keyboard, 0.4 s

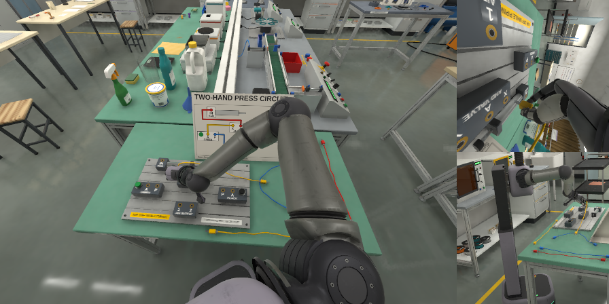R -192 571 354, -5 69 72, -100 -1 -6, 3, tips 13 28 105, 14 50 105, 6 38 53, -9 36 47. Base. Camera 668, 0 79 62, 100 0 0

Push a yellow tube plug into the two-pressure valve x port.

> d2 f8 i3 l2 x3 thumb 1 0 0
